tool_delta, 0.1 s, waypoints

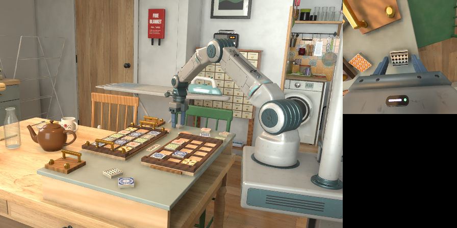R 52 425 1567, 0 100 0, 62 0 78, 64. Base. Camera 556, 1 23 97, 100 -4 0

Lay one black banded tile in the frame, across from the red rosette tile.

R500499503499500499500 B500500499
